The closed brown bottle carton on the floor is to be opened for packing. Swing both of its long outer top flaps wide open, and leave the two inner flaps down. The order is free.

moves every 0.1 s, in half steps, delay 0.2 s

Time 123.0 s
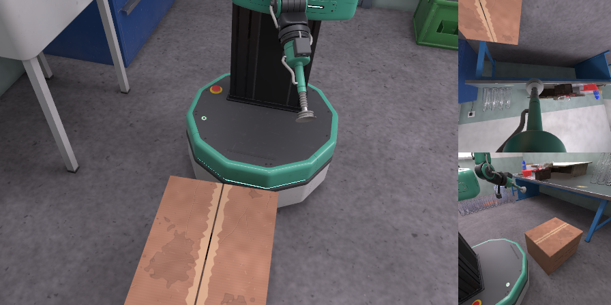C548 R544638397509550414599502512040e539525449

hold
R495510503508496506500
R489526507518492517500
R484542510525490523500
R480554515528488525500
R476566517531488525500
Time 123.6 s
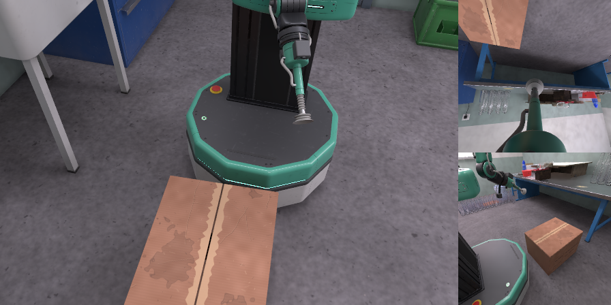C548 R543642397508557418598509516040e538524449

R473574522530488524500
R473576524529486521500
R472578529531486519500
R472578529527484521500
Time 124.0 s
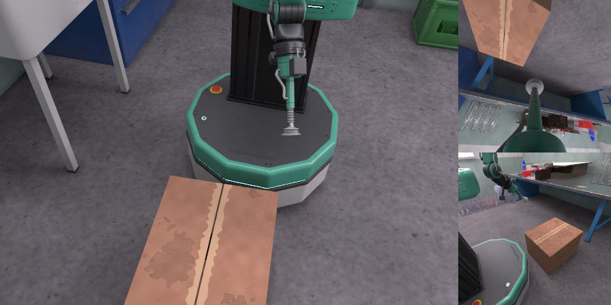C548 R539656401504574433594521528040e536525446

R472578529518478522500
R472576532511472524500
R474574533504470524500
R474572536501472524500
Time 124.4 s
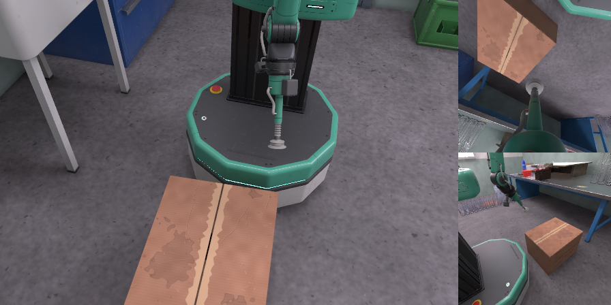C548 R533672407500584446585528544040e533534438

R474572536501472524500
R474572536501472524500
R476572537501472524500
R476572540501472524500
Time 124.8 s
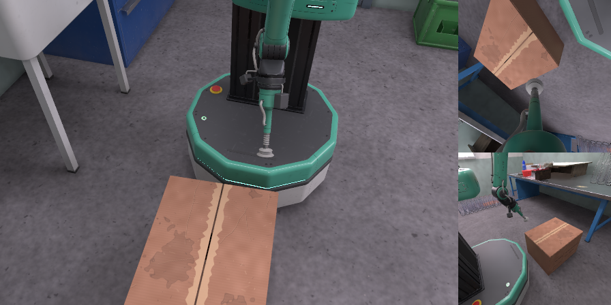C548 R528688414496585448568541561040e529550432

R476572543501472524500
R475572544501472524500
R475570544503474522500
R476566543504474524500
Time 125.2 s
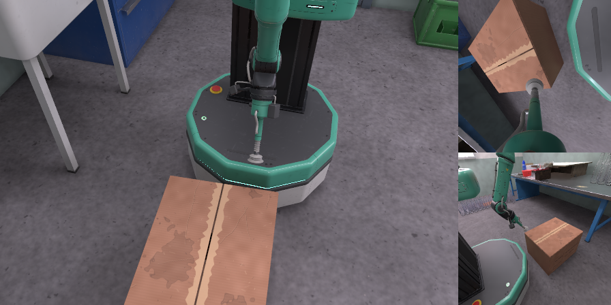C548 R523703422492585448546550574040e525569431

R479560539504474524500
R483550535504472524500
R488540528505472522500
R491526518506478518500
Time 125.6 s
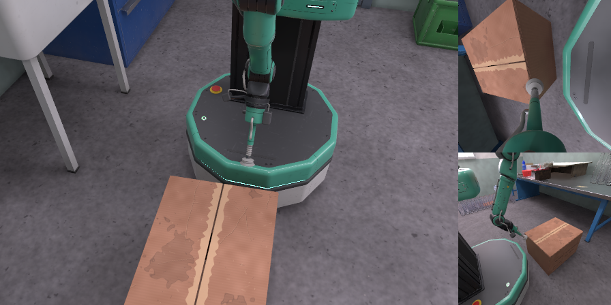C548 R518717431488585448522553582040e519585434

hold
R499500502500496503500
hold
R499500502
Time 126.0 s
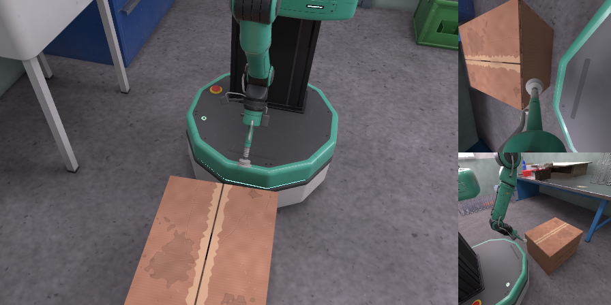C548 R517722434486585449506552585040e517592436

hold
hold
R498510496
R497526490
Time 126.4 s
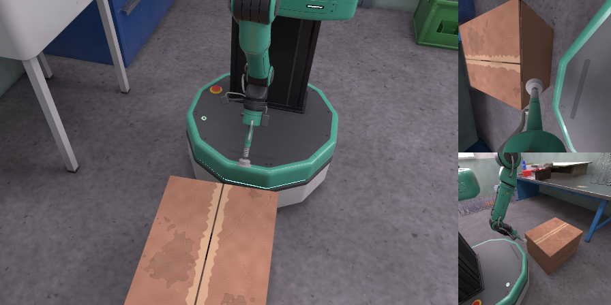C548 R517722434486585449506552585040e517592436

R495544483
R493552479
R494554472
R491550463
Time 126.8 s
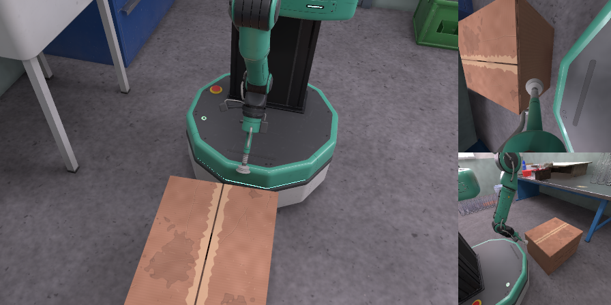C548 R516728431486585449506552585040e517596437

R491532457
R491508460
R494486469
R495474483
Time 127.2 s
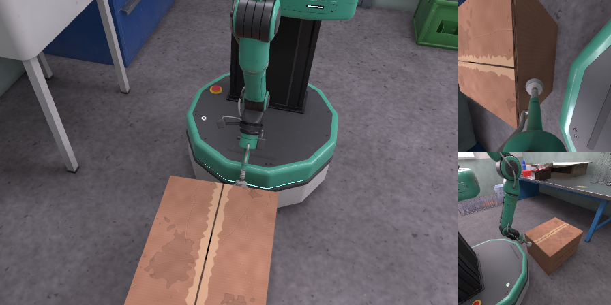C548 R514737423486585449506552585040e518603437

R496464486
R497458485
R501450483496500499500
R504444483
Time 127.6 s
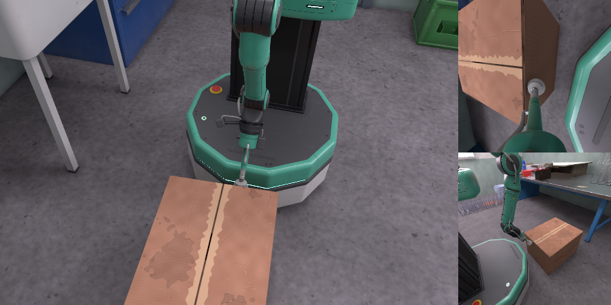C548 R514732422486586450506551586040e518598435

R516434487497498498500
R529426492499496494500
R547420489497494490500
R564424487497494488500
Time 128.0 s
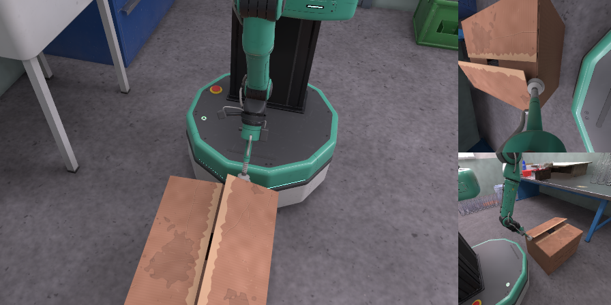C548 R516720419488585449506552585040e519588433

R577436487498492486500
R580452487498492486500
R569468496500492487500
R551482510500494490500
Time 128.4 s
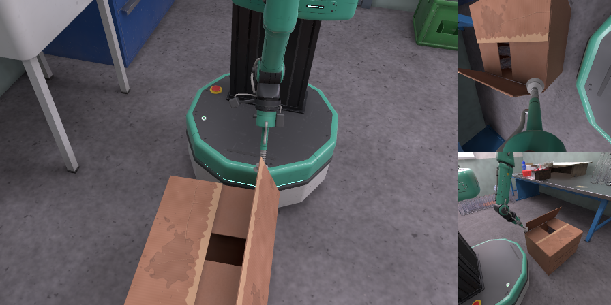C548 R530706416497585447506553585040e529573430

R518492522
R485500529499500502500
R458502518499504507500
R444504496500506510500
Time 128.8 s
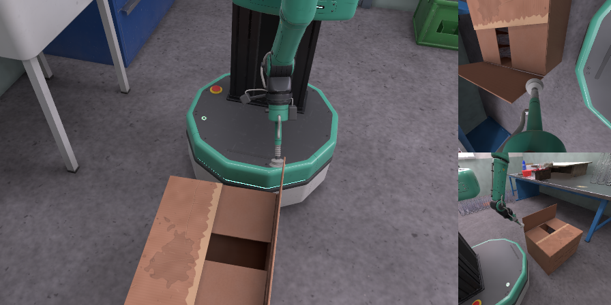C548 R538702419503585447506552585040e538569431

R451504466499506507500
R472504439
R510504433500498500500
R548504443501494493500
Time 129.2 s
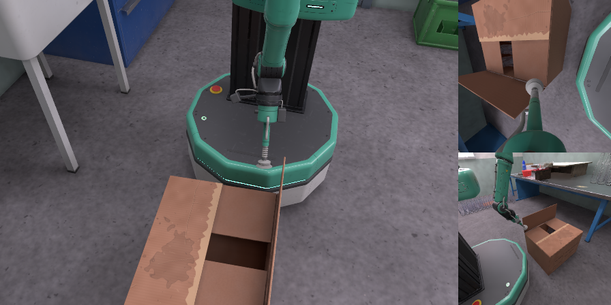C548 R529703416497585447506553585040e530570431

R580508461502492488500
R596510469501492486500
R601522476501492486500
R596538479501492486500
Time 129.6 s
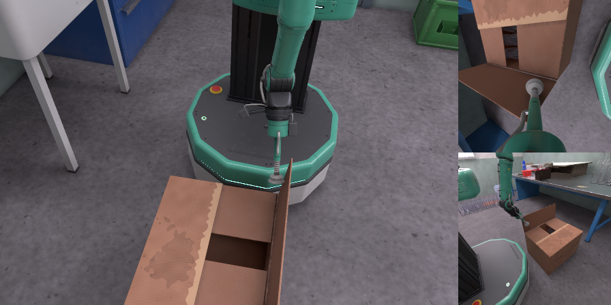C548 R540705405503585448506552585040e536568429

R582558484502492488500
R565570485502494491500
R543566491502496494500
R524550496
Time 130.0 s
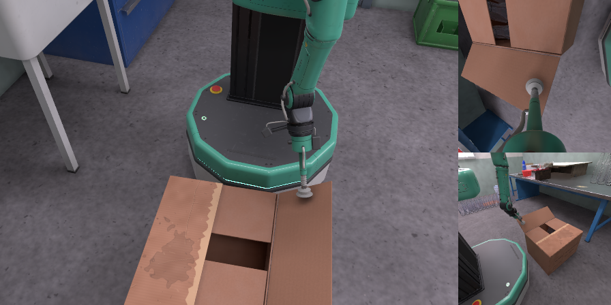C548 R559714400513585449505551586040e550576429

R506516505
R496480512
R480456522
R459452532498502503500
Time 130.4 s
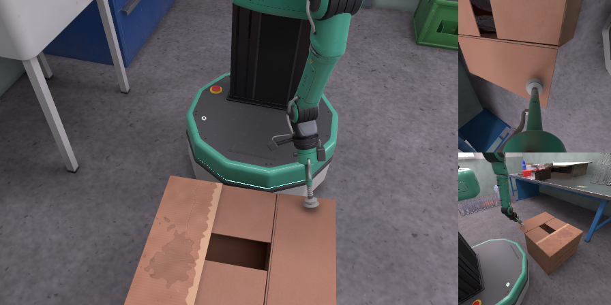C548 R563722400516585450506550586040e554586430

R438466540498504506500
R420488543498506509500
R408504545498508512500
R405510545497510513500
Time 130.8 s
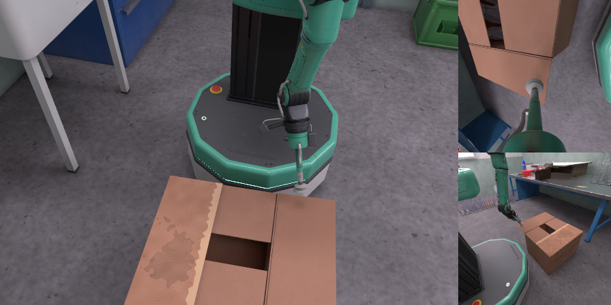C548 R554714407512585449506551586040e549578430

R406510548498510516500
R406508548499510517500
R404508546499510517500
R403508545501512518500
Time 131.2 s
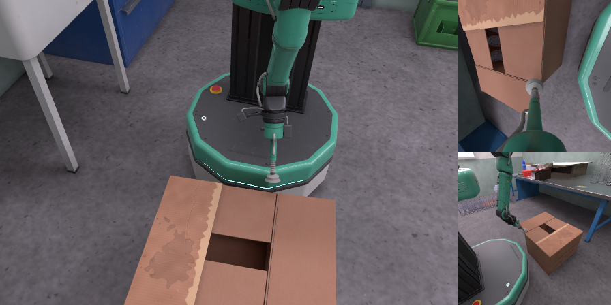C548 R534716416501585447506553585040e536582430

R404510546503512518500
R403508545505512519500
R403508548507514521500
R403506548508514519500
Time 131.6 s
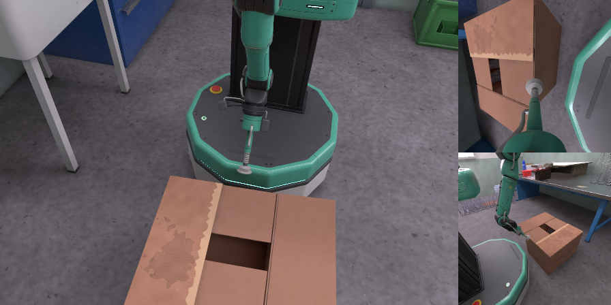C548 R514718426486585449506552585040e518585434

R416506541508512516500
R434504532507508513500
R458502520505506509500
hold
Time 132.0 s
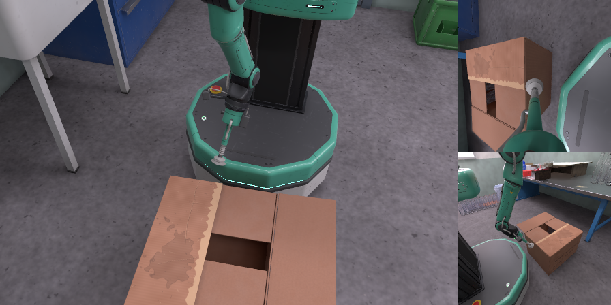C548 R496720435471585456507548587040e501587442

hold
R500500500
hold
R500512497
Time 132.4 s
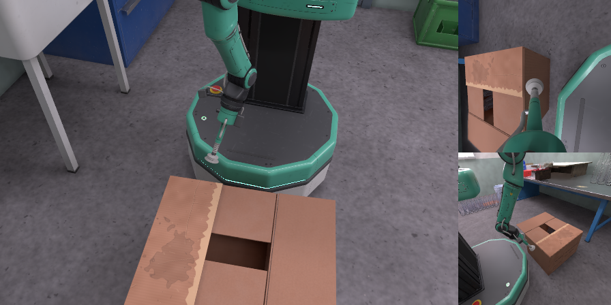C548 R492720437468585458507547588040e497588444

R498528493
R497546488498500499500
R497556485
R495558478498498499500
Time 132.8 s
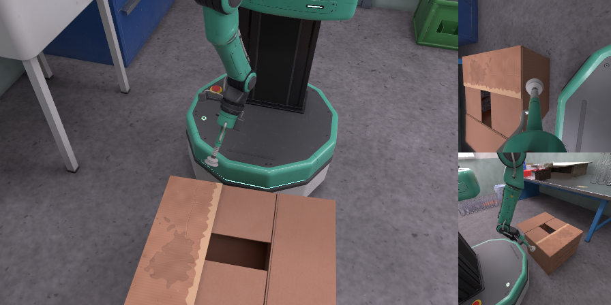C548 R491724436468585458508547588040e498590444

R494554469
R491536463500498497500
R493512461500498497500
R493488467
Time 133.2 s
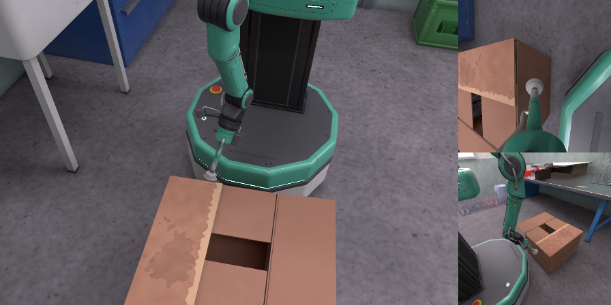C548 R490736431469585457507548588040e500600445

R497474482498498499500
R496464486
R493458487497500500500
R488450486
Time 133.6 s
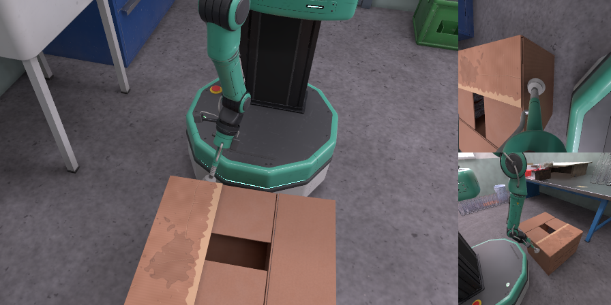C548 R490734427471585456507547588040e501599443

R483442486
R475434493500502503500
R466424501502502504500
R448418504502504507500
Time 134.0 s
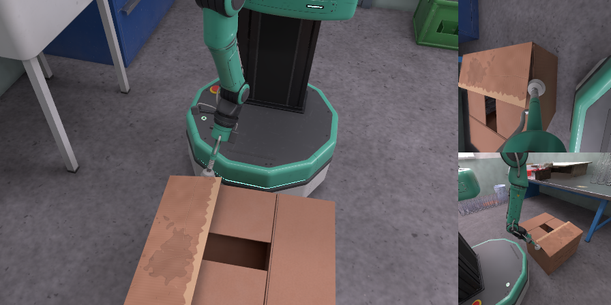C548 R488724425471585456507548588040e499590441

R431420506504506508500
R420432510505506509500
R413446510505506509500
R428462514505504509500
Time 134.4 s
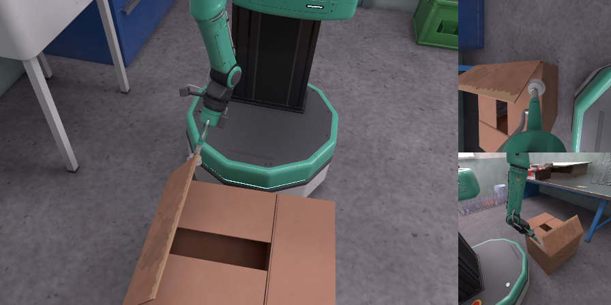C548 R477709428466585460509545589040e493574444

R453478521504504508500
R488490524502502504500
R525500523500500500500
R546504501497498498500
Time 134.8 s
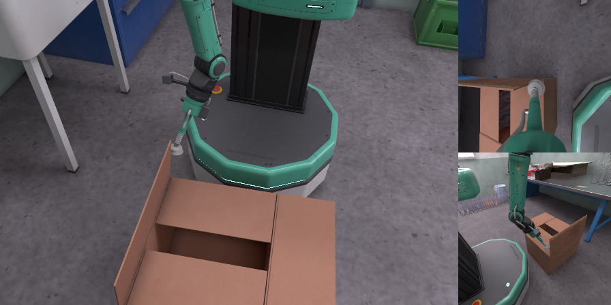C548 R465702431461585465510542590040e486566449

R553506476494496495500
R533506449494494495500
R504506434497494495500
R465506441500498497500
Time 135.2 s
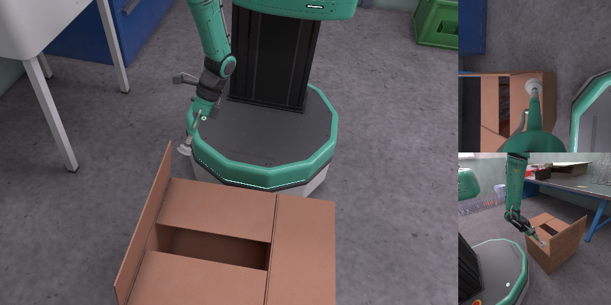C548 R474703430464585462509544589040e490567447

R432504466502502501500
R407506492503506505500
R395510506505506507500
R396524512508506506500
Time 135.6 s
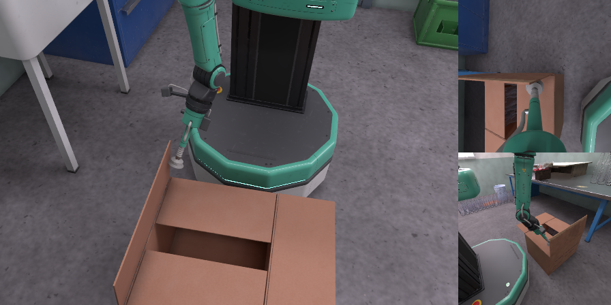C548 R465704420464585461508544589040e490567444

R400542513508506506500
R417562511506504505500
R437572509505504504500
R459568506
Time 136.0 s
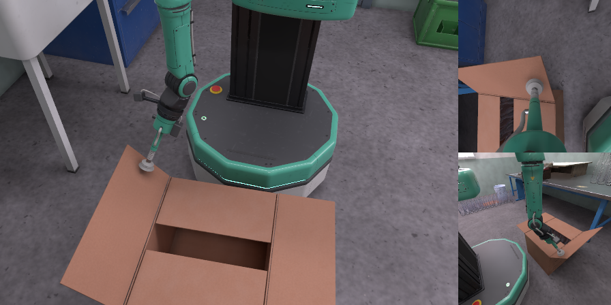C548 R444711422459585467511540591040e481573450

R475554503500502503500
R489534501
hold
hold
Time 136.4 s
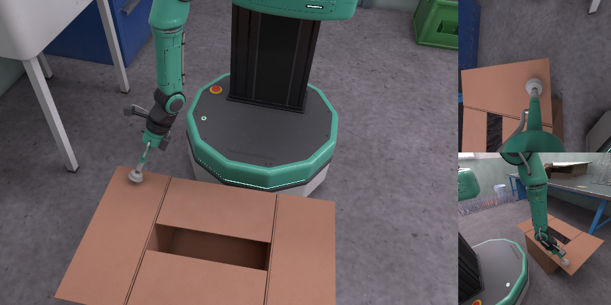C548 R436724423457585469511539591040e478588453

hold
R502500501
hold
R502496501
R506478505
R513458510
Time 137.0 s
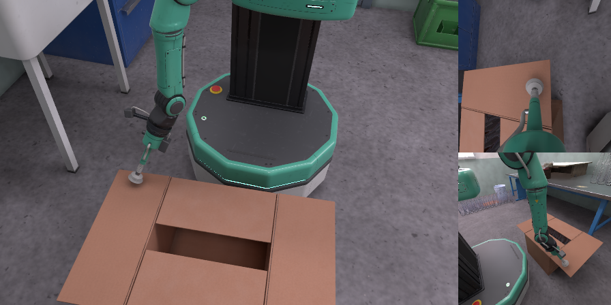C548 R436725423457585469511539591040e478590453

R519440518502500501500
R527430527
R537426537
R545426546
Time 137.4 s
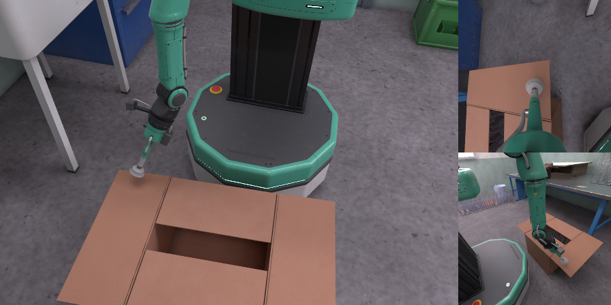C548 R438718425457585469511539591040e478582453

R550428553502502501500
R552428554
R553428555503502500500
R550430553
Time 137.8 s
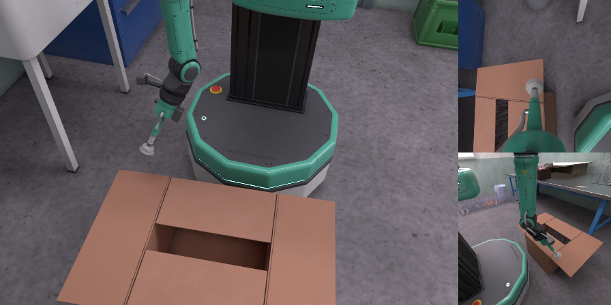C548 R447703434456585470511538592040e479566456

R541444545502502501500
R529460531
R516480515
hold
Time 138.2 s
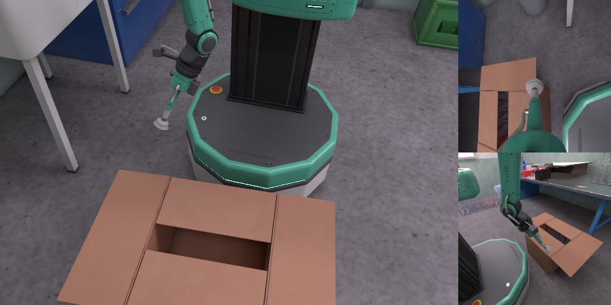C548 R457689445455585472512537592040e483552460

hold
hold
hold
hold
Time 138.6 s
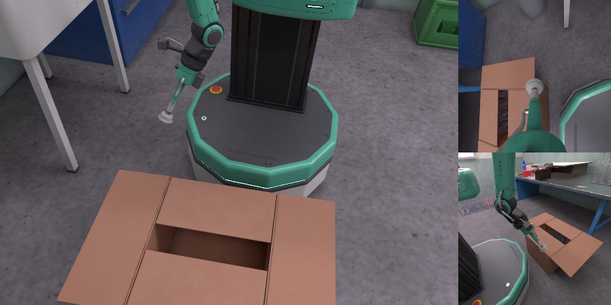C548 R459686447455585472512537592040e483550461

hold
hold
hold
hold
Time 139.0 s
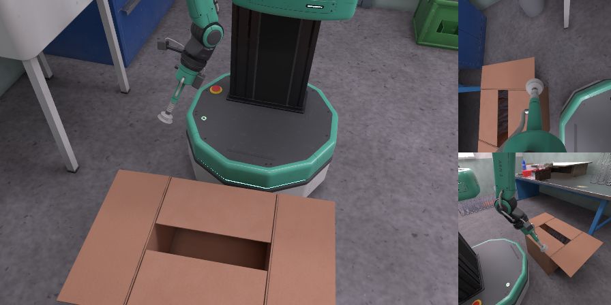C548 R459686447455585472512537592040e483550461

hold
hold
hold
hold
